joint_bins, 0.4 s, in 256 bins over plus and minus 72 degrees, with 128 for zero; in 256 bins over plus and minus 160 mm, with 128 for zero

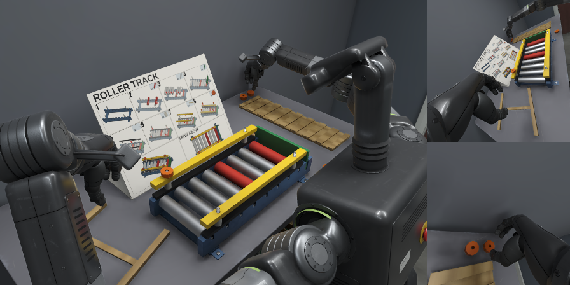R joints 109 44 -92 48 65 -60 41, 741 -486 51, 9 -5 -99, 86 -51 10, 36, tips 15 21 124, 23 73 125, 6 72 125, -10 40 66, -22 39 60. L joints 141 87 -75 97 126 -99 -20, 360 400 281, 11 -13 -99, -63 76 -17, 38, tips 15 -20 124, 24 -73 125, 6 -73 125, -10 -40 66, -22 -39 59. Torso joints 144. Base. Camera -89 614 693, 57 -60 -56, -72 -70 2

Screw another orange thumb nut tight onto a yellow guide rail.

124 128 128 129 125 131 132 97 128 128 128 128 128 128 128 128 128 128 128 128 128 128 128 128 128 128 128 128 128 128 102 128 128 128 128 128 128 128 128 128 128 128 128 128 128 128 128 128 128 128
